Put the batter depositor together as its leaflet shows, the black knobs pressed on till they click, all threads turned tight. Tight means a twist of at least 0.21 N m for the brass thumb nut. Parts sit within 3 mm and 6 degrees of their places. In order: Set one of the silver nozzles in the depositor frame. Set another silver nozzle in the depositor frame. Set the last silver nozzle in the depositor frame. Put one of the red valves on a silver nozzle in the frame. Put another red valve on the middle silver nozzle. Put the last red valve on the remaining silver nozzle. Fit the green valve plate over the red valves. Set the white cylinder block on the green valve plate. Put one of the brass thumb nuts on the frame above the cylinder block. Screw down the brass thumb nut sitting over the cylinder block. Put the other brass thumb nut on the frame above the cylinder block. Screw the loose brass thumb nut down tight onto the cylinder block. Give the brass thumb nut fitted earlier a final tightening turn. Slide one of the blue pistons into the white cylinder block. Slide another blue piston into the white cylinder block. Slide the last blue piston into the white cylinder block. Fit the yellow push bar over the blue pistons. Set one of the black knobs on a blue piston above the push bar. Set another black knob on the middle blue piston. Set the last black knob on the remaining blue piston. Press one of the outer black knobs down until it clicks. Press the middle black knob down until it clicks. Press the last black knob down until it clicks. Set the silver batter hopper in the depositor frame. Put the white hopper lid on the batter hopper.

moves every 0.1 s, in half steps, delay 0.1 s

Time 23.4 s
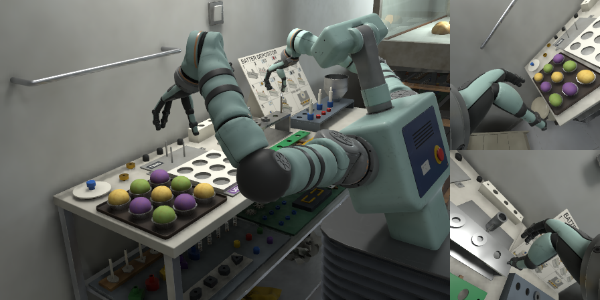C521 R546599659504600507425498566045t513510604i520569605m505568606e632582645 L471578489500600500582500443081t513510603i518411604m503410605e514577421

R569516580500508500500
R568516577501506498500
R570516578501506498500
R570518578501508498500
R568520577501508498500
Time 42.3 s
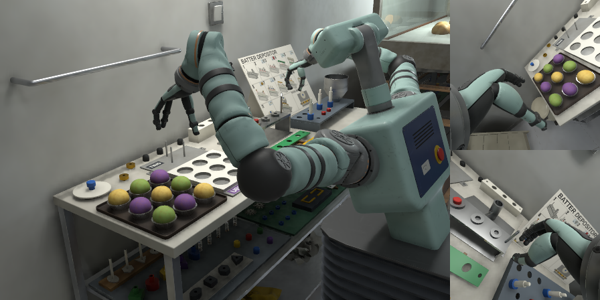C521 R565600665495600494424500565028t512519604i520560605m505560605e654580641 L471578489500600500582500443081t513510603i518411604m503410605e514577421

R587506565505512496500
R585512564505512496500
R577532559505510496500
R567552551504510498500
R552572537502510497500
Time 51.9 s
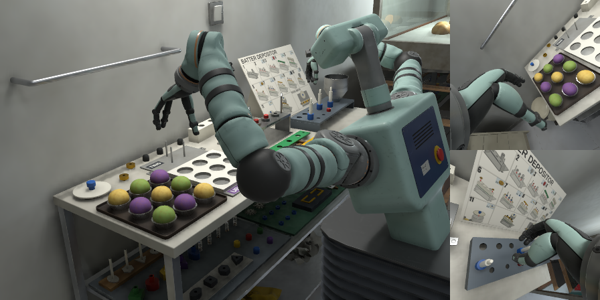C521 R585599686500600500481500598028t513519604i520559606m505560605e657577639 L471578489500600500582500443081t513510603i518411604m503410605e514577421

R566538550500536500500
R556558542502536501500
R542574531502526501500
R530582520500516500500
R517576510
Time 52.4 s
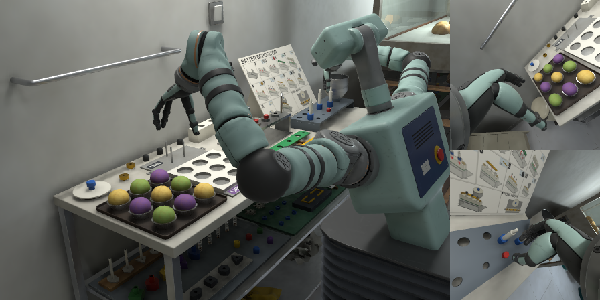C521 R601613699500600500513500599028t513519604i520559606m505560605e663578636 L471578490500600500582500443081t513510603i518411604m503410605e514577421

R508562502
R503534499
R501508498
hold
hold
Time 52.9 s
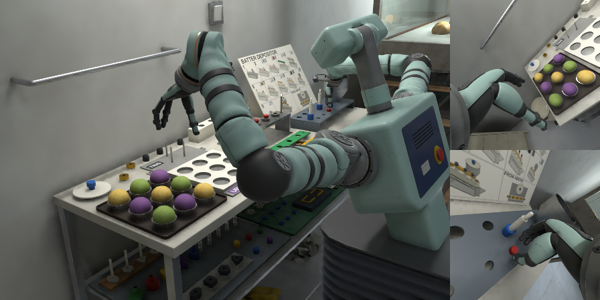C521 R604627700500600500516500599028t513519604i520559606m505560605e663579636 L471578489500600500582500443081t513510603i518411604m503410605e514577421

hold
R501508498
R502520497
R500520496
R499516497
R501508498
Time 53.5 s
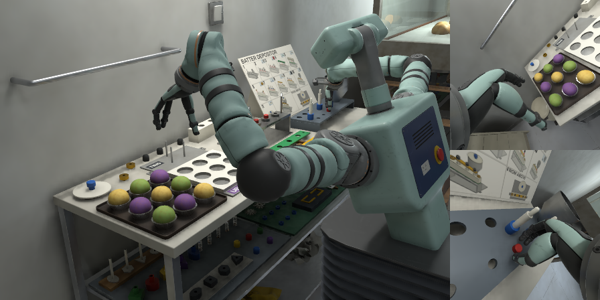C521 R603631700500600500516500599028t513519604i520559606m505560605e663580636 L471578490500600499582500443081t513510603i518411604m503410605e514577421

hold
hold
Rt500502500i500496500m500498500
Rt500505500i500494500m500495500
Ri500494500
Rt500504500i499493499m500495500
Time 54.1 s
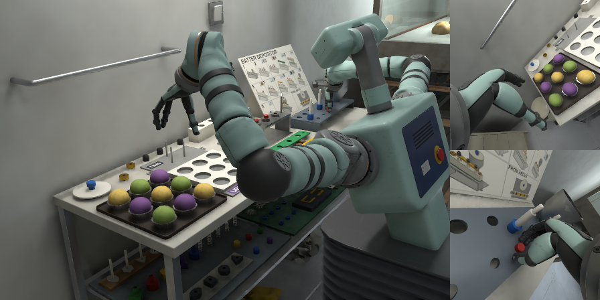C521 R603632700500600500516500599024t513521604i521556606m505558605e663580636 L471578489500600499582500443081t513510603i518411604m503410605e514577421

Rt500504500i499494500m500495500
Ri500494500m500495500
Rt500504500i500501500m500495500
Rt500499500i500501499m500495500
Rt500502500i499496499m500499500
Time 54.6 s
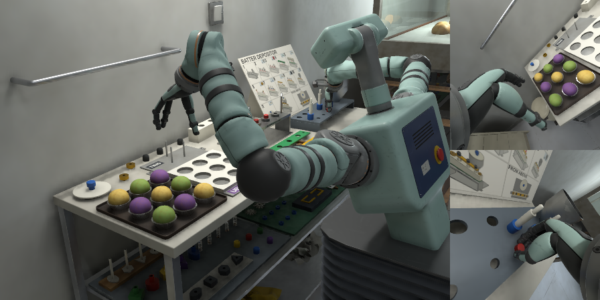C521 R603632700500600500516500599013t513525605i521550606m505551605e663580636 L471578490500600499582500443081t513510603i518411604m503410605e514577421

Rt501506498i499492498m500498498
R501494498t501509498m500498498
R499476497m500497498
R500454496
R493432491501498498500
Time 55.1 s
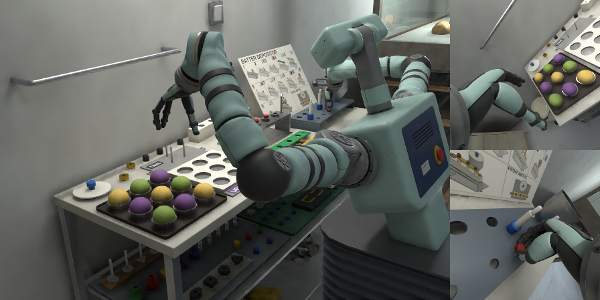C521 R603631700500600500516500599012t513526604i521549606m505550605e663580636 L471578490500600499582500443081t513510603i518411604m503410605e514577421

R483416485501494498500
R467418476500482500500
R453428466500468500500
R440442456500462500500t501510497i499493498m500496499
R433456452500462500500
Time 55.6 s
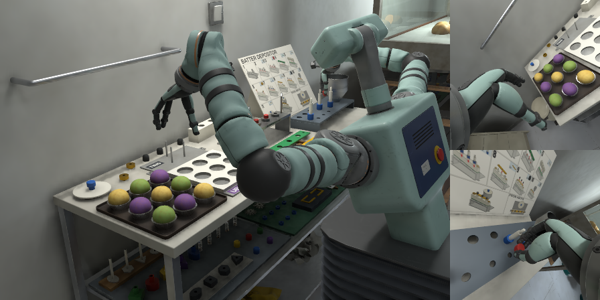C521 R596611695501600500502500600012t513526605i521549606m505550605e662578637 L471578489500600499582500443081t513510603i518411604m503410605e514577421

R428466449500462500500t501511497i498493498
R426470448499462502500t501511497e466502515
R427474446499462502500m499495498
R427474446499464502500t502511497
R426474448499464502500
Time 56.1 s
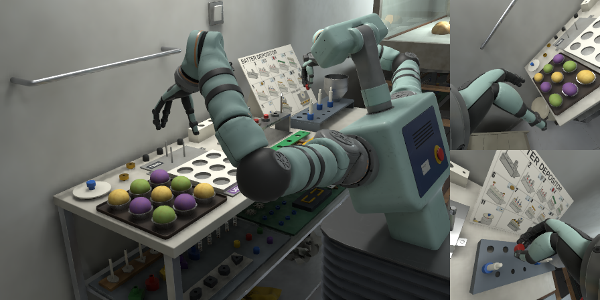C521 R576602681500600500466500594011t512526604i520549606m505550605e654579640 L471577490500600499582500443081t513510603i518411604m503410605e514577421

R426474448500462500500t502508498i499494499m500497499
R426478448500462500500i499494498m500498499
R427486446499462502500t501508498
R433512449499462502500
R440538456499466502500t501509497m500497498
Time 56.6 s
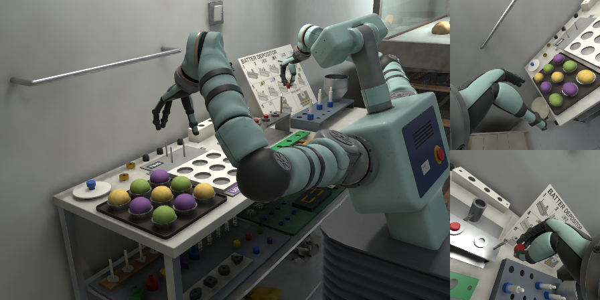C521 R555597667500600500435500576011t513526605i521549606m505550605e639581644 L471578489500600499582500443081t513510603i518411604m503410605e514577421

R458562469499478502500t501511497i499493498m500496498
R476574481t501512496
R491566492i498493498
R498550496t501508498i498494498m500498499
R502524497m500497499
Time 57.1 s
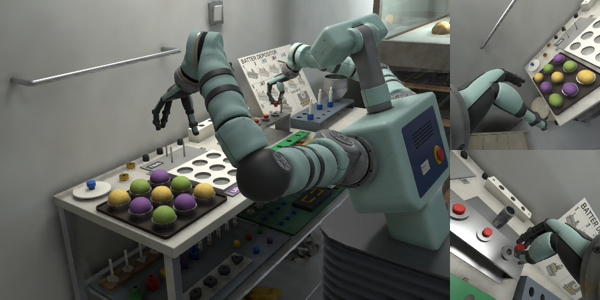C521 R544613659500600500423500564011t512526604i521549606m505550605e634589646 L471578489500600500582500443081t513510603i518411604m503410605e514577421

hold
R503498499t502508498
R502498501500498500500
hold
hold
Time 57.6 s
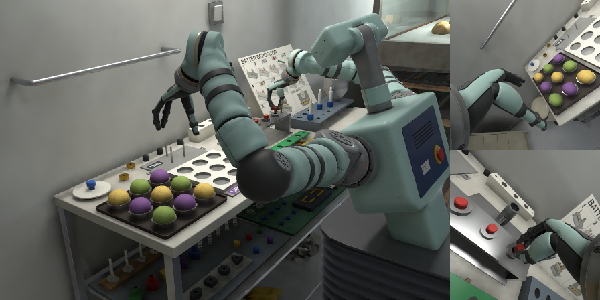C521 R544617659500600500423500563011t513526604i520549606m505550605e635590646 L471578489500600500582500443081t513510603i518411604m503410605e514577421

hold
R503498499498500503500
R502502501495500509500
R503504502495500509500
R503504502
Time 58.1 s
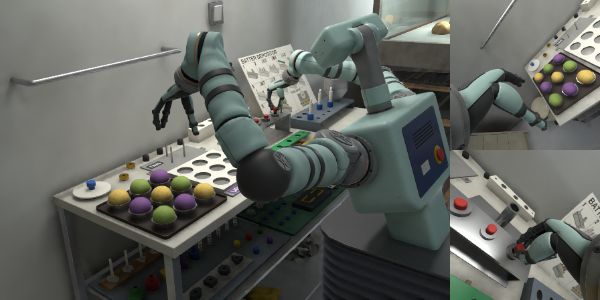C521 R544617659496600497422499563011t513526604i520549606m505550605e636591646 L471578489500600500582500443081t513510603i518411604m503410605e514577421

R503504499
R501504498
R501506498
R503506499
R503502499
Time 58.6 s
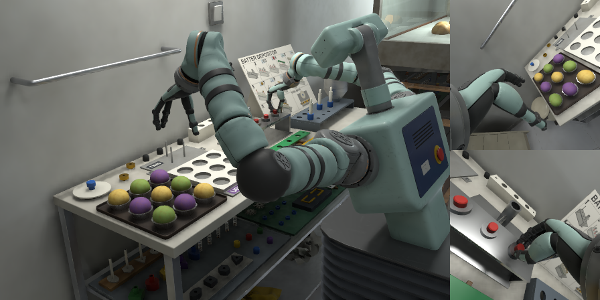C521 R544620659495600497422498563011t513526604i520549606m505550605e637592646 L471578489500600500582500443081t513510603i518411604m503410605e514577421

hold
R501498498
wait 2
R503500499t501504499i499497499m500499500
Rt499500500i500499500m500499500
Rt500499500i500501500m500501500
R502498501t500498500i500502500m500502500
Rt500498500i500503500m500503500
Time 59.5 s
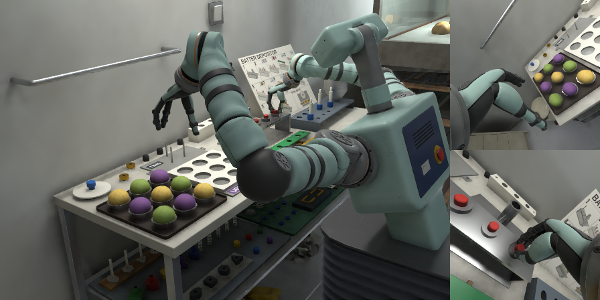C521 R544620659495600497422498563013t512524605i521549606m505550605e637592646 L471578489500600500582500443081t513510603i518411604m503410605e514577421

Rt500497500i500503500m500503500
R501494498t500493500i500513499m500509500
R502488497t500488500i501520498m500513500
R504472498t500484500i499520499m500517500
R507458492m500514500
